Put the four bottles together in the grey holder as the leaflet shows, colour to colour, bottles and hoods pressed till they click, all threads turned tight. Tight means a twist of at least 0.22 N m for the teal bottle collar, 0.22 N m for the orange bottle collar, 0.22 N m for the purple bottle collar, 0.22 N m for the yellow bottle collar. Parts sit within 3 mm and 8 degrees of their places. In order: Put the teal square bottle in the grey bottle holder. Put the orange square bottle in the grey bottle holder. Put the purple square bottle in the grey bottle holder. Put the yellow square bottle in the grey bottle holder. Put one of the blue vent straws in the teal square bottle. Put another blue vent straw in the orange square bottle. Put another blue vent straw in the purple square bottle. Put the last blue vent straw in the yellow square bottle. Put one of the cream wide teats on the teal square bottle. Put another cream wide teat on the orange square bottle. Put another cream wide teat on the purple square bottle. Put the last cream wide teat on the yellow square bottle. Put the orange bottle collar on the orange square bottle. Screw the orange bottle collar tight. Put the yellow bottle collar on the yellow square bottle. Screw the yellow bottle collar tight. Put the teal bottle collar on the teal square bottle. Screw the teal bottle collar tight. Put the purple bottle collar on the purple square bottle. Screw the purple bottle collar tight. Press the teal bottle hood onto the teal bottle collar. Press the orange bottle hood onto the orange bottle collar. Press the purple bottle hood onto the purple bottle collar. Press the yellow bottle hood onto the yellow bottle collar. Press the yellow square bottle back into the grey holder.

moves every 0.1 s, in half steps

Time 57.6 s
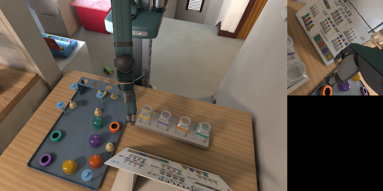C552 R486659342500600500505500400038t515507624i515577625m506544574e478542431

R422502423496530488500t500512500i500489500
R425504423496530488500t500511500i500494500
R428504421494528488500t500509500i500496500
R431502418494528488500t500509500i500497500
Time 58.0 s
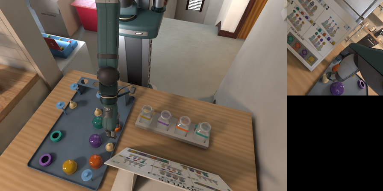C552 R471660325509600496483498402019t515522624i516567625m506544574e471551423

R434502417494526488500t500499500
R436502417494524488500t500510498i501487497m500500498
R437502415494522488500t500504500i500499500m500499500
R440504414494520491500t500503501
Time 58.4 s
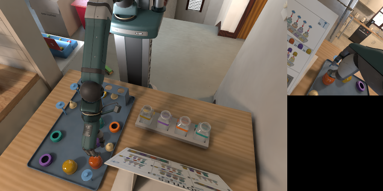C552 R457660306517598491464497407007t515529623i516559624m506544573e465566415

R445504415494518491500t500501500i499500500m500500501
R456502430495514494500t501514496i502485495m500500498
R467500450495508497500t500501500i500502500m500501500
R481500472i499507502m500500501
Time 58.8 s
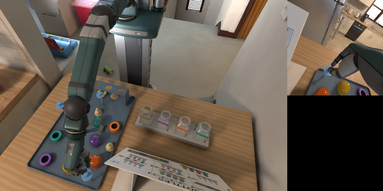C552 R448660291521597486455497411000t516536622i517554623m506543573e461587409

Rt499493502m500500501
hold
hold
R498524499500500500500
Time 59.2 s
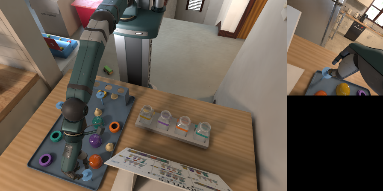C552 R447661289521597485454496411009t515530624i515564626m506544574e460590409

R498548499
R498546499
R498530499t500505500i500495500
R500516500
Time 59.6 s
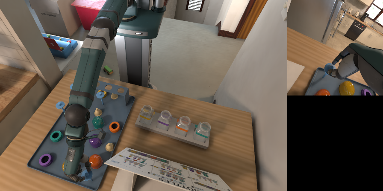C552 R447669289521597486454497411008t515530624i515563626m506544574e460598408

R500506500t500505500i500494500
Rt500502500
R500502500t500503499i501495498
Rt501507498i502492497m500500497
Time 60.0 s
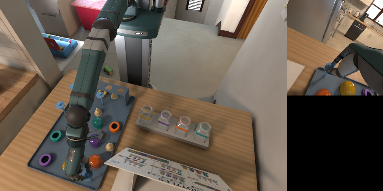C552 R447670289521597485454496411003t515533625i516559626m506543574e460598408

Rt501509497i502491497
Rt501510497i501491497m500500497
Rm500500497
R500496500t501507498i501492498m500500497
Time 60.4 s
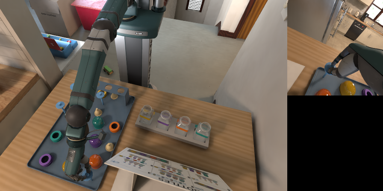C552 R447670289521597486454497411002t515534624i516558625m506544571e460599408

R500472500t500504499i501496499m500500497
R500440500t500503499m500500497
R502412501m500500497
R505398506
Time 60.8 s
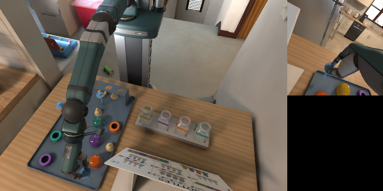C552 R447659289521597485454496411003t515533624i516558626m506544567e460589409

R519402518500498500500t500505499
R534412531500496500500
R552428548502494501500
R565446560503492500500t501506498i500495498m500500501
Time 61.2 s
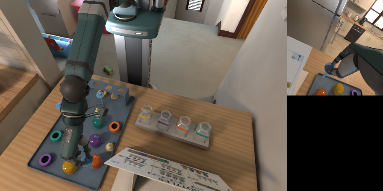C552 R454639296521597485457496410003t515533624i516558626m506544566e464566415

R577464568503490500500t501507498i500494498m500501500
R582476572500488500500t501508498i501493498m500501499
R583486573500488500500i501492497m500501498
R585492574503488500500t501509497i501491497m500500497
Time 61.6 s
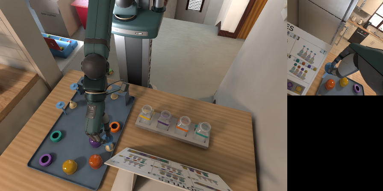C552 R471633312522597487464495407003t515534624i516558625m507545565e471547426

R588494569503486500500
R593494565503484500500t501510497
R597494560503484500500
R601494554502482501500
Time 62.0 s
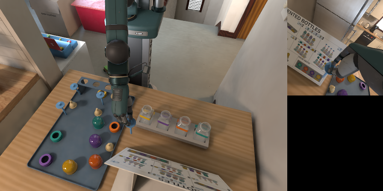C552 R490632326523597490475496403002t515534624i516558625m507545563e477537436

R606494547500480500500
R608492541501480498500
R609492532503480500500
R613492523501480498500
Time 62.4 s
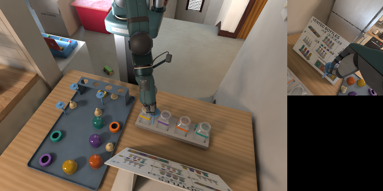C552 R513630336524597494490496401002t515534624i516558625m507545563e485534441

R615494517501480498500
R616494512500480500500
R616492505500482500500
R616492498501482498500
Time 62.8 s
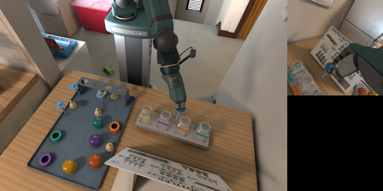C552 R537629338525597498504497400002t515534624i516558625m507545563e493536440

R616494495500484500500
R613498496498484499500
R600512497498486499500
R582528498498490499500
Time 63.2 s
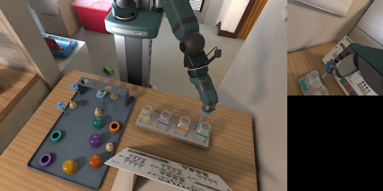C552 R561629337525597501517497401002t515534624i516558625m507545563e503543436

R554540499500494500500
R526540501500496500500
R509524501t501508498i501492498
R502508501t501504499i501495499
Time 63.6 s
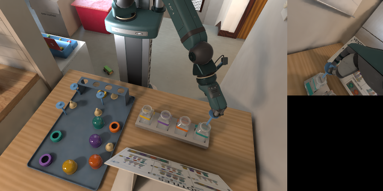C552 R568636337525597502520497402002t515534624i516558625m507545563e507549433

Rt501503499i501496499m500500501
Rm500500502
R500502500m500500503
R499522502498502499500
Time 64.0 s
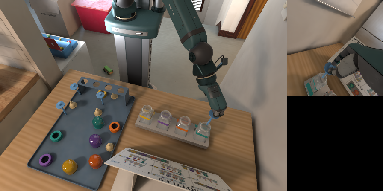C552 R569637337525597502520497402003t516533624i516558626m507545565e507549433

R497546500
R498564499498500499500
R500574500
R500576500
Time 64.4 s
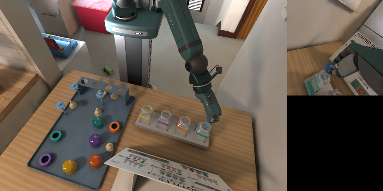C552 R568650337526597501520496402003t516533624i516558626m507545566e509555429

R500568500
R497550500
R497532500t500503499i500497499
R499514502t500501500i500499500
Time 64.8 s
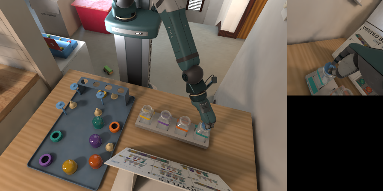C552 R568661337526597501520496402003t515533624i516559626m507545566e511561426

Rt500499500i500501500
R500502500t501496500i500503500
Rt501496500i500503500
hold
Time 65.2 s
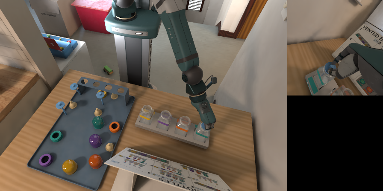C552 R568662337526597501520495402007t516531624i516561626m507545566e511561426

Ri500502500
Rt500498500
hold
Ri499502500
hold
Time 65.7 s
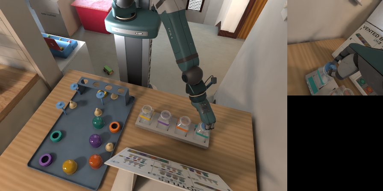C552 R568662337526597501520495402010t516529624i516564626m507545566e511561426

Ri500501500
Rt500499501
R497498500
R489484502500502500500
R474470506500504500500t500501500m500500502
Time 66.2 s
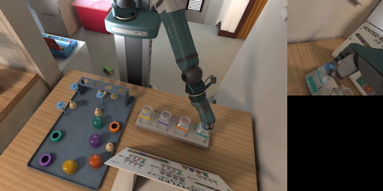C552 R567661337526597501519496402012t516528625i516564626m507545566e510560427

R446474511499506502500m500498504
R422488514500508503500i499500500m500499504
R407498518500508503500m500500505
R399500519499510504500t499501500m500500504
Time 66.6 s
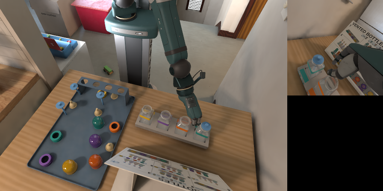C552 R552657340525597499514495401010t516529625i515564626m507543571e503551429

R393500520499510504500
R393502520501510506500m499500502
R394504519501510506500
R394502519501512506500
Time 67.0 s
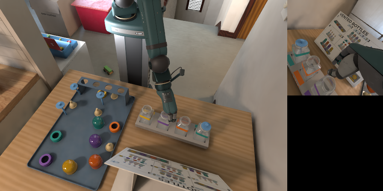C552 R529658344521598496506495400009t515530625i515564626m506543574e494544432

R391502519501512506500
R391502519501512506500
R391502519500512507500
R391502519500512507500
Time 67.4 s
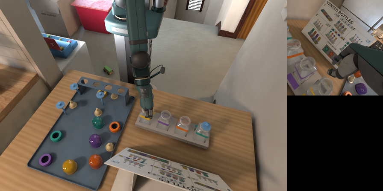C552 R506658349517598494497495400009t515530625i515564626m506543574e485539434

R391502519501514506500
R391502519501514506500
R391502519501514506500
R391502519503514507500
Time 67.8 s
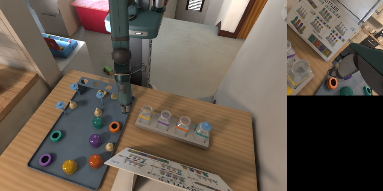C552 R482659353512599493486495401009t515530625i515564626m506543574e475536436

R391502519503514507500
R391502519503514507500
R389502520501516506500
R389502520501516506500
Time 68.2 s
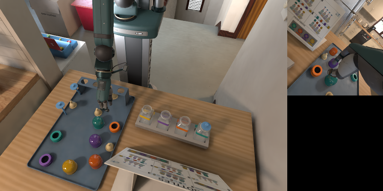C552 R459659357507600493475495403009t515530625i515564626m506543574e466535438

R390502521503516507500
R390502521504516505500
R390502521502516504500
R391502519502516504500
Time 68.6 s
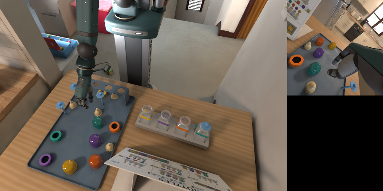C552 R436660362503600495463496407009t515530625i515564626m506543574e457536440

R390502521502516504500
R390502521502516504500
R393502520502516504500
R399502522502516504500
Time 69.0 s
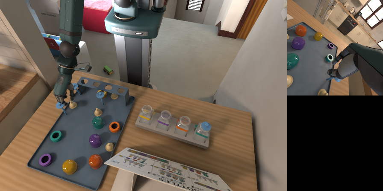C552 R413660366500600496452497412009t515530625i515564626m506543574e448538441

R417500518500512503500
R442500513500508503500
R470500508
R489500502500502500500
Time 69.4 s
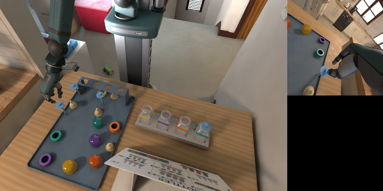C552 R400660368498600497446497416009t515530625i515564626m506543574e443539442

R496500502
hold
hold
hold
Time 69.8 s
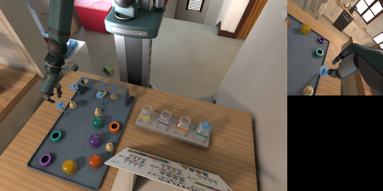C552 R400660369498600497446497416009t515530625i515564626m506543574e442539442

R500526500
R500548500
R498548499
R500532500t500506500i500494500
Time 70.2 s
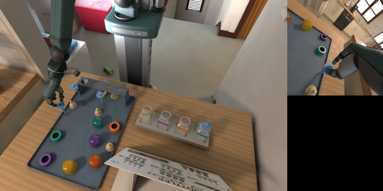C552 R400669368498600497446497416009t515530625i515564626m506543574e440544439

R499516502
R499508502t500506500i501493500
R500502500t500501499i500497499
Rt501505498i501494498m500500499
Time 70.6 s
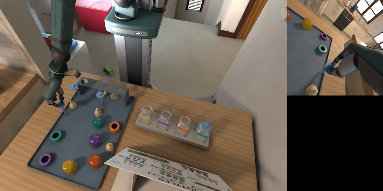C552 R400670369498600497446497416003t515533625i516559626m506544574e439545438

Rt501509497i502491497m501500497
Rt501512496i502490496
Rt501511497m500500497
Rm500500497
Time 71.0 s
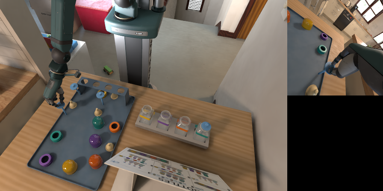C552 R400670369498600497446497416002t515534624i516558625m506544571e439545438

R501496498i501490497m500500497
R508476496500498500500m500500497
R519456494500496500500
R545450485500490500500m500500497
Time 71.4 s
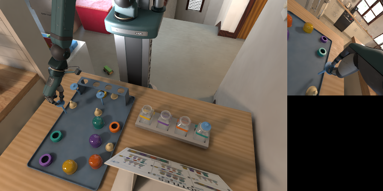C552 R403664367498600497448496415002t515535624i516558626m506544568e442542440

R572456474500484500500
R589466467500482500500
R598474464500480500500m500500497
R601480463501478498500
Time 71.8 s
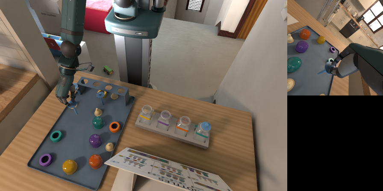C552 R422657361498600497461496408002t515535624i516558626m507544564e451537441

R602482462501480498500
R604480460498480499500
R604478463500478500500
R604478466500478500500m500501499
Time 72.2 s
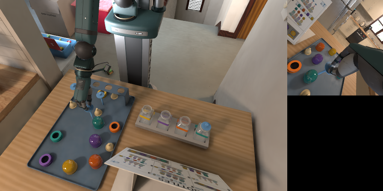C552 R444652352499600497477497403002t515535624i516558626m507544563e460535440

R606480467500480500500
R607480470501480498500
R608480475500480500500
R607480480498480499500
